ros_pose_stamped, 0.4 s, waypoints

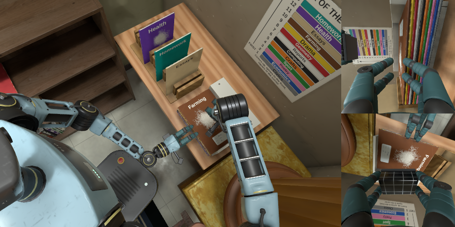R 546 -207 1030, 26 -1 -96, 0 100 0, 67, tips 19 -41 132, 19 42 132, -19 42 132, -19 -41 132. L 472 -153 866, 95 -29 -7, -7 2 -100, 18, tips 19 17 131, 19 -17 131, -19 -17 131, -19 16 131. Base. Camera 246 -188 1724, 25 18 -95, 65 -76 3
right_pose: {position: {x: 0.5457, y: -0.2073, z: 1.0297}, orientation: {x: 0.002, y: 0.991, z: -0.002, w: 0.133}}
right_gripper: {position: 0.0668}
right_thumb: {thumb_x: 0.0189, thumb_y: -0.0408, thumb_z: 0.1317}
right_index: {index_x: 0.0186, index_y: 0.0423, index_z: 0.1317}
right_middle: {middle_x: -0.0186, middle_y: 0.0421, middle_z: 0.1316}
right_ring: {ring_x: -0.0186, ring_y: -0.0409, ring_z: 0.1315}
left_pose: {position: {x: 0.4718, y: -0.1529, z: 0.8659}, orientation: {x: -0.434, y: 0.589, z: -0.548, w: 0.406}}
left_gripper: {position: 0.0179}
left_thumb: {thumb_x: 0.0185, thumb_y: 0.0171, thumb_z: 0.1308}
left_index: {index_x: 0.0186, index_y: -0.0170, index_z: 0.1312}
left_middle: {middle_x: -0.0186, middle_y: -0.0170, middle_z: 0.1311}
left_ring: {ring_x: -0.0186, ring_y: 0.0161, ring_z: 0.1305}
base: {forward: 0.0000, left: 0.0000, turn_left: 0.000}

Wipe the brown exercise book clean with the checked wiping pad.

right_pose: {position: {x: 0.5419, y: -0.1881, z: 0.9972}, orientation: {x: 0.002, y: 0.991, z: -0.002, w: 0.133}}
right_gripper: {position: 0.0522}
right_thumb: {thumb_x: 0.0191, thumb_y: -0.0228, thumb_z: 0.1297}
right_index: {index_x: 0.0176, index_y: 0.0103, index_z: 0.1257}
right_middle: {middle_x: -0.0176, middle_y: 0.0101, middle_z: 0.1256}
right_ring: {ring_x: -0.0176, ring_y: -0.0103, ring_z: 0.1256}
left_pose: {position: {x: 0.4585, y: -0.1350, z: 0.8743}, orientation: {x: -0.431, y: 0.589, z: -0.551, w: 0.405}}
left_gripper: {position: 0.0000}
left_thumb: {thumb_x: 0.0185, thumb_y: 0.0081, thumb_z: 0.1278}
left_index: {index_x: 0.0186, index_y: -0.0020, index_z: 0.1252}
left_middle: {middle_x: -0.0186, middle_y: -0.0020, middle_z: 0.1251}
left_ring: {ring_x: -0.0186, ring_y: 0.0025, ring_z: 0.1255}
base: {forward: 0.0001, left: 0.0001, turn_left: 0.000}
